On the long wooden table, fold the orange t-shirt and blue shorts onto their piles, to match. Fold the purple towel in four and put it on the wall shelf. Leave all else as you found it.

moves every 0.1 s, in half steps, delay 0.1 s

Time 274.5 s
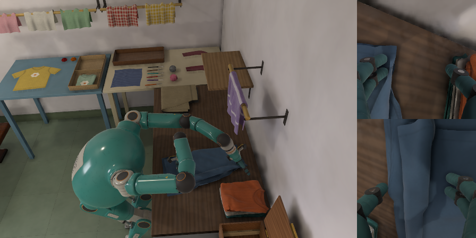C542 R491839501504596473464527589089t500446646i512553647m488553647e494777443 L577839513552584487524471407090t500554645i512447647m488447647e497804575

R501506494
R502502496
R503500495
R502500493
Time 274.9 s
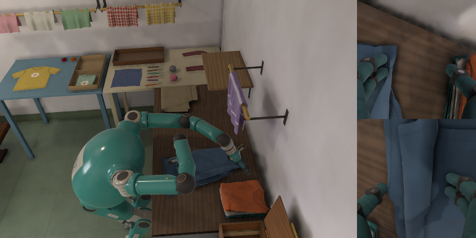C542 R492840500504596473464527590089t500446646i512553647m488553647e494778442 L577839513552584487524471407090t500554645i512447647m488447647e497804575

R503500490
R506500488
R508500484
R506500482
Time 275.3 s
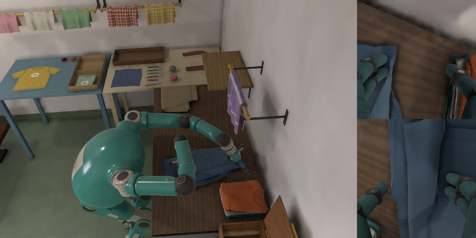C542 R493840497504596473464527590089t500446646i512553647m488553647e493778439 L577839513552584487524471407090t500554645i512447647m488447647e497804575

R506500482
R508500481
R508500481
R508500481
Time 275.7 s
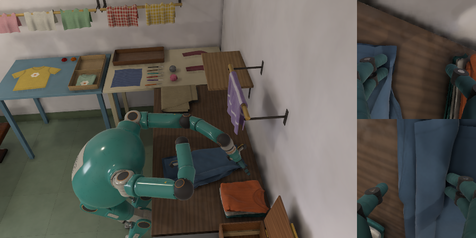C542 R494840493504596473464527590089t500446646i512553647m488553647e492779435 L577839513552584487524471407090t500554645i512447647m488447647e497804575

R508500481
R508500481
R508500481
R506500482
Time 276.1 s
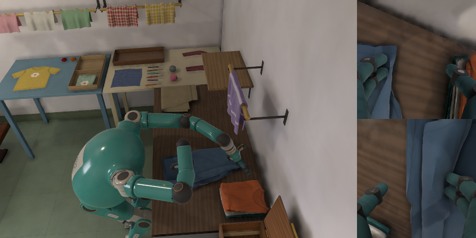C542 R496840489504596473464527590089t500446646i512553647m488553647e490779431 L577839513552584487524471407090t500554645i512447647m488447647e497804575

R508500481e489496483
R508500481
R508498481
R508498481
